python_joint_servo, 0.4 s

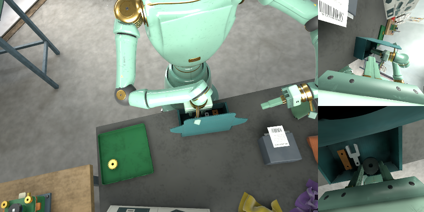R joints 68 22 -76 107 108 -125 127, 414 -56 72, -1 -1 -100, -7 -100 2, 43. L joints 48 56 -45 92 150 -81 33, 479 201 154, -2 -91 -42, -3 -42 91, 0. Torso joints 295. Base. Camera 737 -169 941, -42 -5 -91, 18 97 -14
right.servo_j([1.188, 0.376, -1.318, 1.865, 1.879, -2.189, 2.224])
right.gripper.move(0.043)
left.servo_j([0.832, 0.978, -0.789, 1.610, 2.623, -1.413, 0.568])
left.gripper.move(0.000)
torso.move(0.295)
base.move(0.000, 0.000, 0.000)

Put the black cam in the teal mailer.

right.servo_j([1.046, 0.351, -1.300, 1.784, 1.674, -2.106, 2.092])
right.gripper.move(0.036)
left.servo_j([0.830, 0.977, -0.789, 1.608, 2.623, -1.413, 0.566])
